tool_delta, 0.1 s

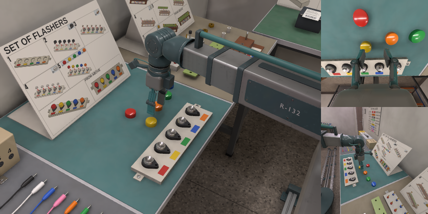R 33 714 880, 0 100 -1, 51 1 86, 50. Camera 771, 4 63 77, 100 -6 0

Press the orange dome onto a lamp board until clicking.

R521545511499500500500
